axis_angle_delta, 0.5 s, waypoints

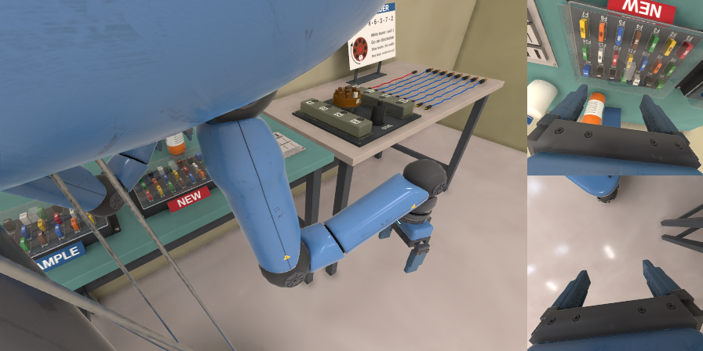R 212 -555 46, 0 0 -100, 97 24 0, 94. L 580 65 185, 32 22 -92, -56 83 -1, 94. Base. Camera -218 -259 614, 80 4 -60, 0 -100 -6

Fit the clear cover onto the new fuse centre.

right position: 0.0 0.0 0.0
left position: 0.2 -0.2 0.6; rotation: 0.23 0.90 0.36 0.1; gripper: 9.4
base: 0.0 0.0 0.0
